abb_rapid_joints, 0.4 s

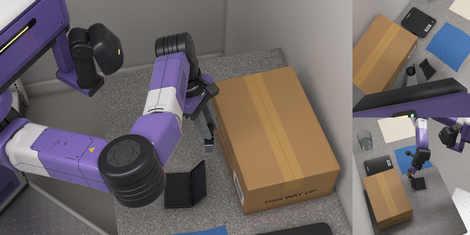R joints -1 108 -92 118 -93 88 -64, 635 367 1158, 34 2 -94, 8 -100 0, 25. Torso joints 519. Camera 1047 -293 2317, -35 45 -82, 82 57 -4
MoveAbsJ [-1.5,107.8,-91.9,118.4,-93.0,88.5,-64.3], vmax, fine, tool0;
g_MoveTo 24.6;
Set_torso [519.1];

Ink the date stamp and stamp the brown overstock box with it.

MoveAbsJ [-10.0,105.8,-94.1,99.6,-94.7,86.4,-80.9], vmax, fine, tool0;
g_MoveTo 0.2;
